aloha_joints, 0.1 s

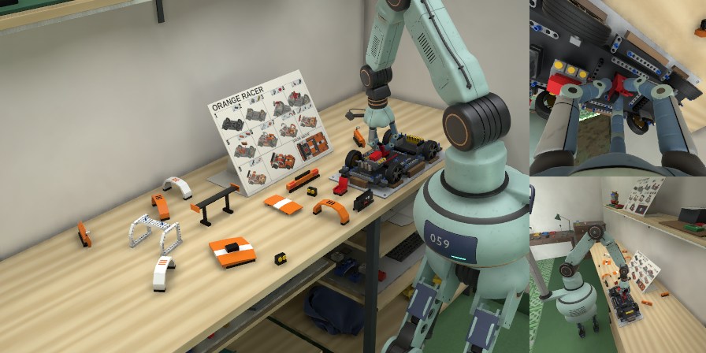R joints 112 38 118 1 25 66, -233 -400 75, -14 1 -99, -99 -2 14, 21, tips 0 -18 146, 16 9 146, -16 9 146. Torso joints 261. Base. Camera 1341 630 928, -63 -63 -45, -68 73 -5
[1.962, 0.657, 2.060, 0.010, 0.437, 1.156, 0.15, 0.000, -0.018, 0.146, 0.016, 0.009, 0.146, -0.016, 0.009, 0.146, 0.261, 0.000, 0.000, 0.000]

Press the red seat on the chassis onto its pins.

[1.959, 0.685, 2.061, -0.016, 0.402, 1.191, 0.15, 0.000, -0.019, 0.147, 0.016, 0.009, 0.146, -0.016, 0.009, 0.146, 0.261, 0.000, 0.000, 0.000]
